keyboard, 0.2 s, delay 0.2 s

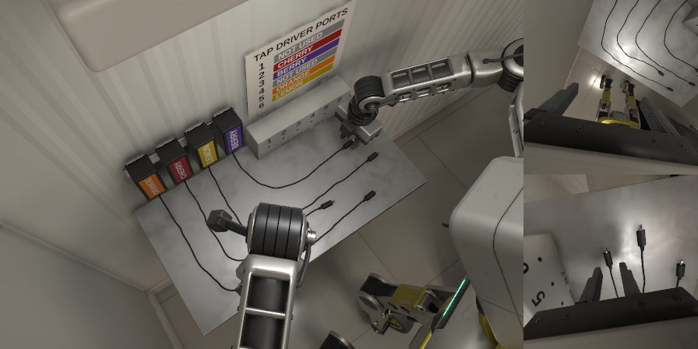R 237 918 500, 0 100 0, 62 0 -78, 31. L 18 642 117, 0 100 0, 63 0 78, 110. Base. Camera 967, 0 92 40, 100 0 0

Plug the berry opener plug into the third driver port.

R> d1 f13 w3 e1
